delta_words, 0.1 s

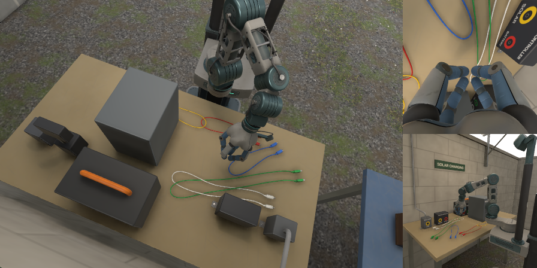R 170 786 288, -27 93 -26, -69 -38 -61, 14, tips 0 -16 157, 17 0 157, 0 17 157, -17 0 157. Base. Camera 922, 8 90 42, 100 -9 0

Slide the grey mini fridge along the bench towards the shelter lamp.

R left 22 down 19 near 11 tipnear 4 cw 12 tipleft 3 close 14t500509495i484500492m500484492r516500492 B500500500
